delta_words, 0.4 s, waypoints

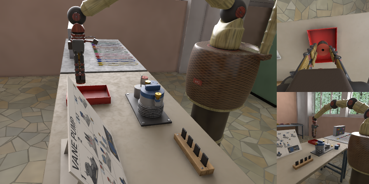R -270 371 955, 1 100 0, -22 0 97, 44. Base. Camera 515, 3 43 90, 100 -7 0

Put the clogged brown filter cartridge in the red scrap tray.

R left 27 down 71 near 5 ccw 3 tipleft 1 close 3 B500500500
